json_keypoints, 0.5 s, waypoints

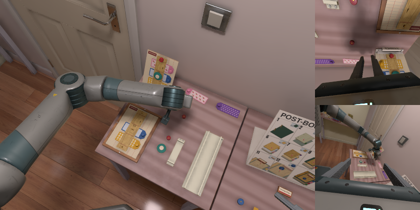R 460 -293 1116, 25 89 -38, 95 -16 26, 128. L 745 120 840, 44 17 -88, -36 93 0, 28. Base. Camera 309 -94 1735, 36 26 -89, 59 -81 0
{"right": {"points": [429.2, -399.2, 1162.4, 389.3, -280.9, 1096.9, 530.2, -304.5, 1135.8]}, "left": {"points": [691.8, 98.9, 946.1, 736.1, 141.8, 840.5, 753.4, 97.4, 840.4]}, "base": [0.0, 0.0, 0.000]}

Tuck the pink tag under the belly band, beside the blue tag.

{"right": {"points": [429.0, -399.0, 1162.6, 389.1, -280.7, 1097.0, 529.9, -304.2, 1136.1]}, "left": {"points": [805.0, 61.0, 933.0, 822.9, 123.0, 829.1, 860.5, 93.8, 829.0]}, "base": [-0.1, -0.2, 0.000]}
